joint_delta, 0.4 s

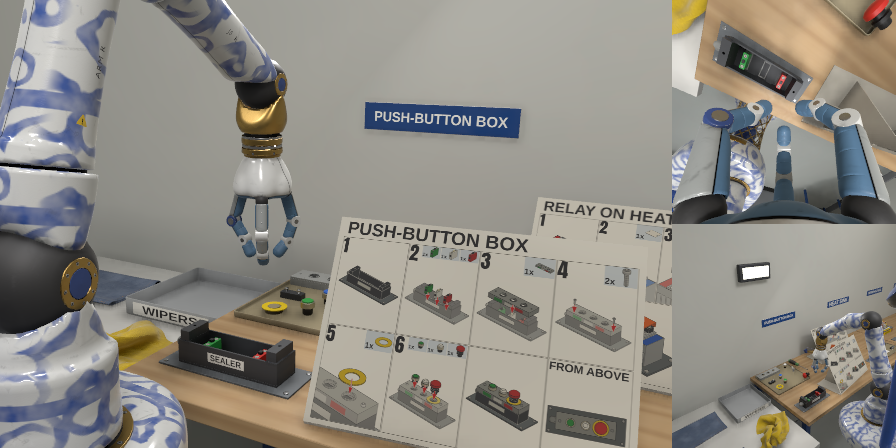R joints -7 11 -8 112 3 54 88, 461 0 208, 5 1 -100, -1 -100 -1, 31, tips 0 -24 146, 20 12 146, -20 11 146. Torso joints 582. Base. Camera -312 -484 468, 88 41 -23, 43 -90 3

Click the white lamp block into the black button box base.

R507467492513519364515501t500500500i500500500m500500500 B500500500
